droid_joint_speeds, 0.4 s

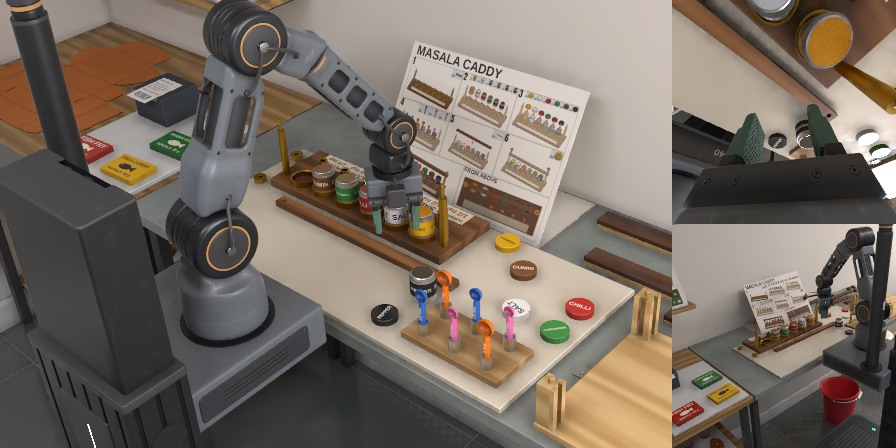R joints 12 13 127 1 39 -61, 403 -70 117, 1 0 -100, 75 -66 0, 55. Torso joints 504. Base. Camera -668 -1101 1096, 56 62 -55, 70 -71 -9

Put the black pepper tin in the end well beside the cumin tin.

[0.60, 0.05, 0.05, 0.04, -0.10, -0.60, 0.42, 0.000, 0.000, 0.000, 0.000]
